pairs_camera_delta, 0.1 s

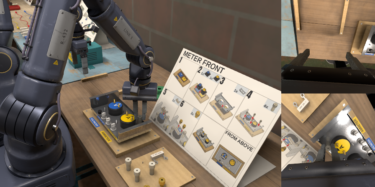R -2 76 918, 0 87 49, -100 -5 8, 16. L -255 -116 1118, 1 87 49, 53 41 -74, 110. Base. Camera 595, 0 -87 -49

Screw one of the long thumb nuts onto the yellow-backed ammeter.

R: position x=+0 y=+0 z=+1 rotation rx=+0.1 ry=+6.2 rz=+3.2 grip=+15 | base forward=+0 left=+0 turn_left=+0.0
